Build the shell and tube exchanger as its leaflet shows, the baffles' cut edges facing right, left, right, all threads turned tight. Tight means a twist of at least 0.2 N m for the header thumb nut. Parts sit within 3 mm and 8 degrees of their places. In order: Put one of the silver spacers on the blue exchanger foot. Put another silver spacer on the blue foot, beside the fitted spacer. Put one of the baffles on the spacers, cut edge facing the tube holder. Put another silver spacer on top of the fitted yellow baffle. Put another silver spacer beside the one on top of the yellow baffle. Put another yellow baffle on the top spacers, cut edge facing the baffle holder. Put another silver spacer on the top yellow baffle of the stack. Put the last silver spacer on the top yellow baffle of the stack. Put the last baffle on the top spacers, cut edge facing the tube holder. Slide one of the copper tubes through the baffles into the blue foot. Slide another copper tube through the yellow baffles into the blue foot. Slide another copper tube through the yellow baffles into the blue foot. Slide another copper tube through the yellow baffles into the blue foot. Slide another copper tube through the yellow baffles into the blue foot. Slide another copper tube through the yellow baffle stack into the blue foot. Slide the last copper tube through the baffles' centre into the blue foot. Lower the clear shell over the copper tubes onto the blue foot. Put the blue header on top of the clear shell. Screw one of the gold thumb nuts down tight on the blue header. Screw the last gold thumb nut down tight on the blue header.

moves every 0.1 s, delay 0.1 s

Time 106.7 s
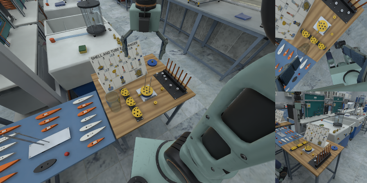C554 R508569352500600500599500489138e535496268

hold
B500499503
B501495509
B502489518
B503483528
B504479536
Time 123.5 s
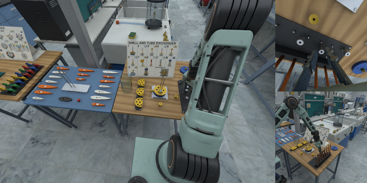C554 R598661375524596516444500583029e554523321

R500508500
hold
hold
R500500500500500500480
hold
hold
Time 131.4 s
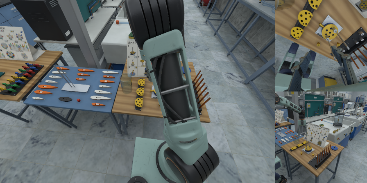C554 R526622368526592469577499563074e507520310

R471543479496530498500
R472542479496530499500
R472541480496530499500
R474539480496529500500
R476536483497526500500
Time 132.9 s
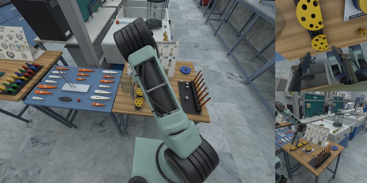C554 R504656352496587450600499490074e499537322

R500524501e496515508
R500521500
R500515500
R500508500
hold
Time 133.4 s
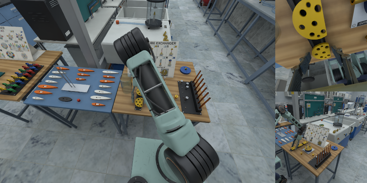C554 R504666353496586450600499490074e497544326

R500500500
R500500500501501500475
hold
R500500500500500500500
hold
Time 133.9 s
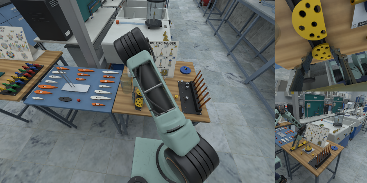C554 R504666353496587451599499490059e498543326

hold
hold
hold
hold
R500490500
R501478500
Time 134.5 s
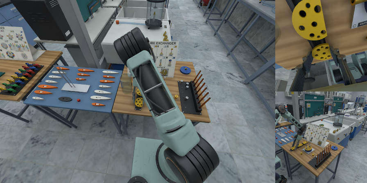C554 R504666352496587450599499490058e498542325

R502465501
R504455503
R508447505e508475485
R513443508e510477486
R519443513e515481491
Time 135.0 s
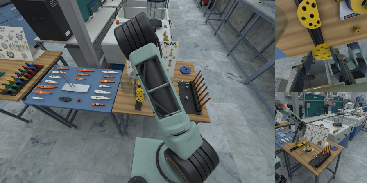C554 R507642354495587451599499489058e502528317

R527447517e518487498
R534454521e520494505
R539460524e522500511
R544467528e523508518
R547475529
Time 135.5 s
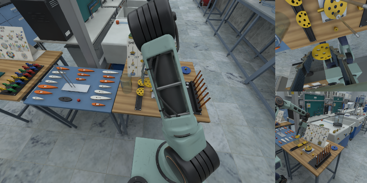C554 R524616365495587451599499490058e513525320

R547484529
R542492526
R528505517
R514514509
R505512504
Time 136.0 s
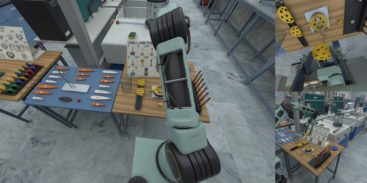C554 R544611378495586450599499489058e524534330

hold
hold
hold
R500501500
R500503500
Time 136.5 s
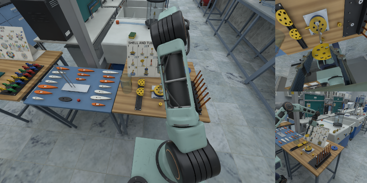C554 R545613379496587450599499490058e524535331

R500505500
R500505500
R500505500
R500505500
R500505500
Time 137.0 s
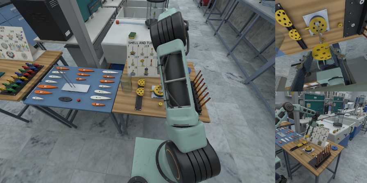C554 R545616379496587450599499490058e524536331

R500504500
R500503500
R500502500
hold
hold
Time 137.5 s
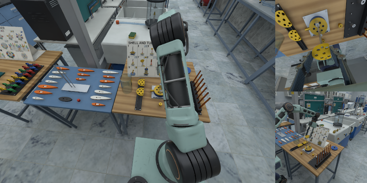C554 R545618379496587450599499490058e524536332

hold
R500508500
R500518500
R500531500
R500539500e495516509
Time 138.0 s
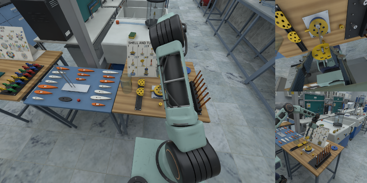C554 R545626379496586450599499490058e524539333

R500544500e495519510
R500545500e497520510
R501540500
R501532500
R500523500
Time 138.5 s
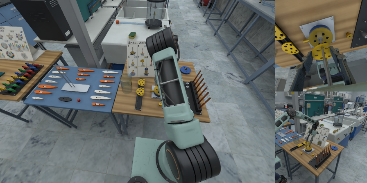C554 R545648378496586450599499490058e522549338

R500515500501500500516
R500508500
hold
hold
hold
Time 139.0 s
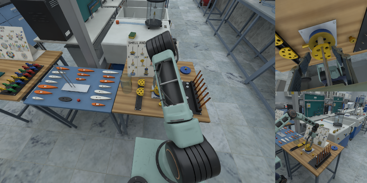C554 R545652379496587450599499490074e522551339

hold
R500490500
R501479500500499500500
R501467500501498500500
R502457499501497500500
R505448498502495500500e497472484
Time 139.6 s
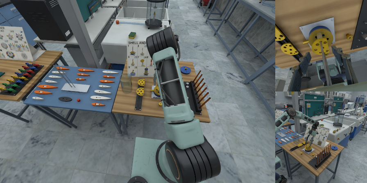C554 R545641378497587451600499492074e522543335

R510444496502494500500e498471482
R517445493502494500500
R527451490503493500460
R539467485503492500460
R549485481503492500460
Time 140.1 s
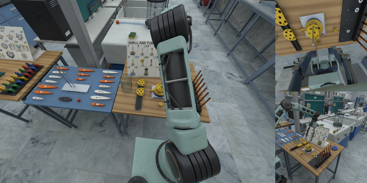C554 R555613375502590457600500504066e525526324

R552505481503493500468
R550520481503494500500e513495497
R548530482502494500500
R544536483502495499500
R537543486502496499500
